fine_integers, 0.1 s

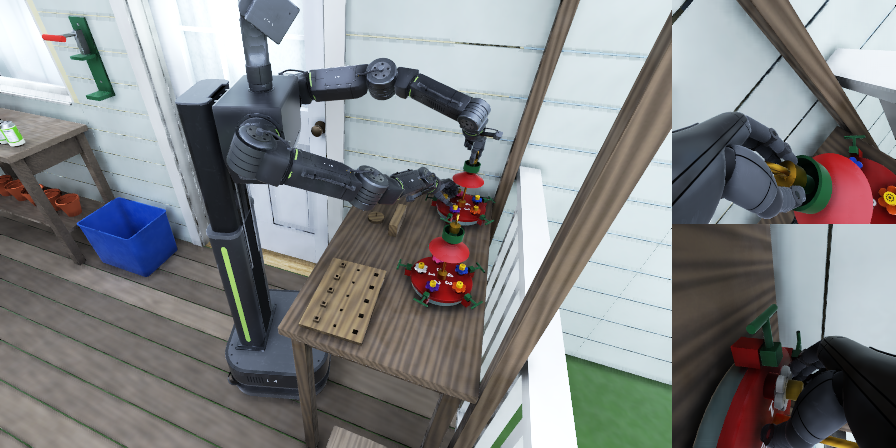R 652 153 49, 70 -12 -70, 23 97 6, 44, tips 8 13 104, 14 70 105, 3 69 105, -10 70 102, -23 71 92. L 692 138 228, 0 0 -100, -50 -87 0, 19, tips 12 -23 104, 20 -54 105, 5 -55 104, -8 -34 53, -17 -33 48. Base. Camera 318 -921 774, -6 78 -62, 100 7 0
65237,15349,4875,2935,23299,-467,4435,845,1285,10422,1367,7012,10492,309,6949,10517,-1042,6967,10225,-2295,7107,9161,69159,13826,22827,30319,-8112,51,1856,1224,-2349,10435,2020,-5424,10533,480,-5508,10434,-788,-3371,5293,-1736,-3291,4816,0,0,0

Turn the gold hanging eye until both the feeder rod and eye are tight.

65267,15137,4169,2915,23381,-645,4550,1262,1098,10391,1746,6902,10545,327,6923,10516,-1046,6998,10224,-2270,7169,9137,69231,13999,22552,28725,-12627,28,327,1432,-3939,9958,1912,-4438,10256,535,-4841,10269,-792,-3374,5164,-1682,-3292,4653,1,6,2
